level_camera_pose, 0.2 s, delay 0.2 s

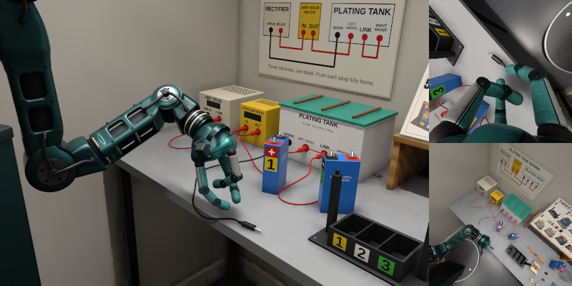R 39 382 692, 37 89 -28, -70 46 54, 29, tips 0 29 107, 17 10 152, -17 10 153. Base. Camera 437, 0 35 94, 100 0 0
R510596423537589472430546554029t500500500i500500500m500500500 B500500500

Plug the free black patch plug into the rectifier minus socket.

R510596423537588472430547554030
